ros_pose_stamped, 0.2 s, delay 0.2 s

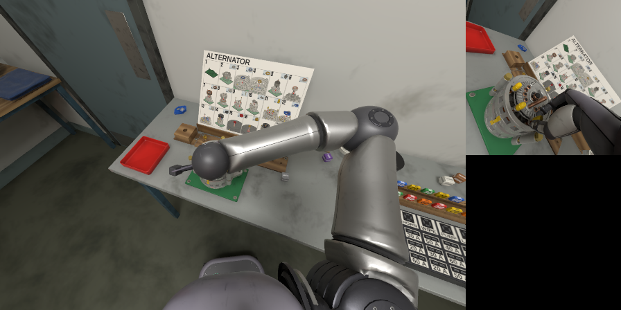R 403 10 183, 4 0 -100, 98 -17 4, 1, tips 13 29 104, 14 49 106, 6 37 56, -9 35 50. Base. Head -6 54. Camera 123 -8 613, 58 -6 -81, -10 -100 0
pose: {position: {x: 0.4027, y: 0.0098, z: 0.1831}, orientation: {x: 0.766, y: 0.642, z: 0.014, w: 0.015}}
gripper: {position: 0.0010}
thumb: {thumb_x: 0.0129, thumb_y: 0.0293, thumb_z: 0.1044}
index: {index_x: 0.0137, index_y: 0.0489, index_z: 0.1056}
middle: {middle_x: 0.0058, middle_y: 0.0369, middle_z: 0.0562}
ring: {ring_x: -0.0087, ring_y: 0.0347, ring_z: 0.0503}
base: {forward: 0.0000, left: 0.0000, turn_left: 0.000}
head: {pan: -0.098, tilt: 0.949}

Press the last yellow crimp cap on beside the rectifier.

pose: {position: {x: 0.4027, y: 0.0103, z: 0.1758}, orientation: {x: 0.766, y: 0.642, z: 0.014, w: 0.014}}
gripper: {position: 0.0000}
thumb: {thumb_x: 0.0131, thumb_y: 0.0330, thumb_z: 0.1033}
index: {index_x: 0.0143, index_y: 0.0446, index_z: 0.1043}
middle: {middle_x: 0.0058, middle_y: 0.0369, middle_z: 0.0563}
ring: {ring_x: -0.0087, ring_y: 0.0347, ring_z: 0.0504}
base: {forward: -0.0001, left: -0.0002, turn_left: 0.000}
